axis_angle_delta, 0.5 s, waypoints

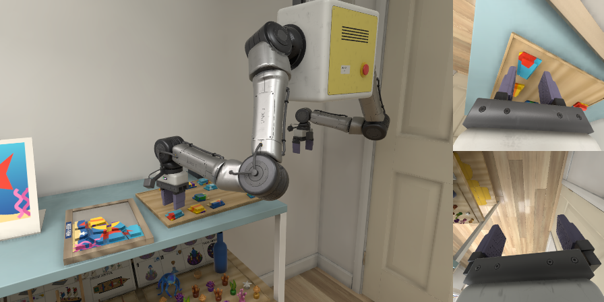R 338 -356 940, 0 0 -100, 0 -100 0, 94. L 231 458 917, 0 0 -100, 98 18 0, 43. Base. Camera -565 892 1287, 75 -62 -23, -64 -77 -2

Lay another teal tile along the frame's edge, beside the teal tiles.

right position: 0.0 0.0 0.0
left position: 0.0 0.1 -2.9
base: 0.0 0.0 0.0
